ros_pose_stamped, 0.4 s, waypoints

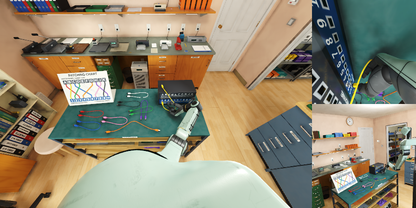R 528 -433 918, 91 41 -9, -16 13 -98, 9, tips 19 36 149, 21 76 150, 8 53 89, -13 49 80. Base. Head -31 52. Camera 95 -39 1676, 53 -32 -79, -51 -86 0
pose: {position: {x: 0.5280, y: -0.4332, z: 0.9184}, orientation: {x: -0.580, y: 0.457, z: -0.311, w: 0.598}}
gripper: {position: 0.0089}
thumb: {thumb_x: 0.0193, thumb_y: 0.0364, thumb_z: 0.1486}
index: {index_x: 0.0208, index_y: 0.0760, index_z: 0.1500}
middle: {middle_x: 0.0082, middle_y: 0.0527, middle_z: 0.0894}
ring: {ring_x: -0.0134, ring_y: 0.0486, ring_z: 0.0799}
base: {forward: 0.0000, left: 0.0000, turn_left: 0.000}
head: {pan: -0.539, tilt: 0.907}

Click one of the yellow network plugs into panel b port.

pose: {position: {x: 0.5188, y: -0.4370, z: 0.9204}, orientation: {x: -0.580, y: 0.458, z: -0.309, w: 0.599}}
gripper: {position: 0.0097}
thumb: {thumb_x: 0.0195, thumb_y: 0.0361, thumb_z: 0.1485}
index: {index_x: 0.0207, index_y: 0.0761, index_z: 0.1498}
middle: {middle_x: 0.0082, middle_y: 0.0528, middle_z: 0.0896}
ring: {ring_x: -0.0133, ring_y: 0.0486, ring_z: 0.0800}
